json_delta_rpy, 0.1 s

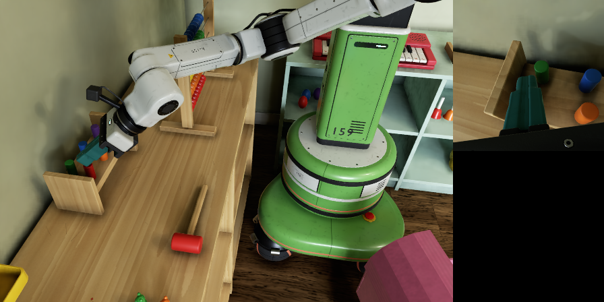R 509 -630 126, 30 -73 -62, -93 -38 0, 0. Camera 1047 -230 685, -73 -13 -67, -17 99 0

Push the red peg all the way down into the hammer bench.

{"arm": {"position": {"x": 0.3, "y": 0.0, "z": -5.3}}}
